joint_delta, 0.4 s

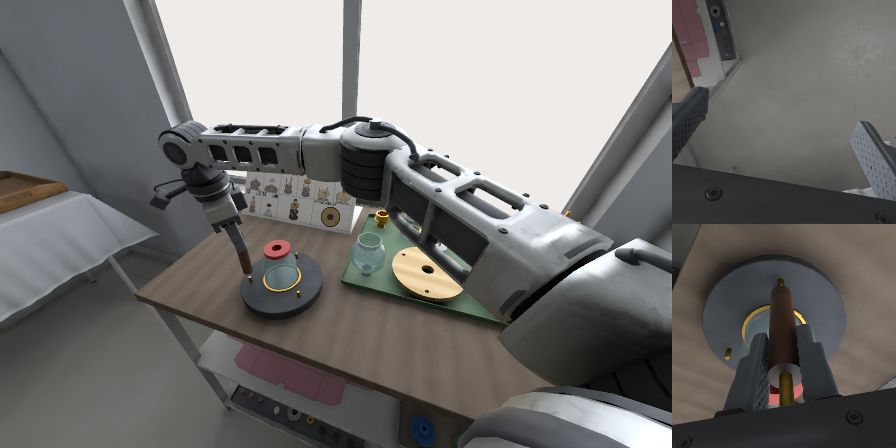R joints 97 7 -97 56 94 -95 139, 552 -64 154, 0 -14 -99, 100 -1 0, 21. L joints 170 45 -129 91 -39 115 -122, 307 274 470, 0 -1 -100, -34 94 -1, 110. Torso joints 354. Base. Head -31 35. Camera 116 -45 465, 71 -42 -57, -51 -86 0

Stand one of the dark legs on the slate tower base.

R495500499500498504500489 L500499500498500501499500 B500500500
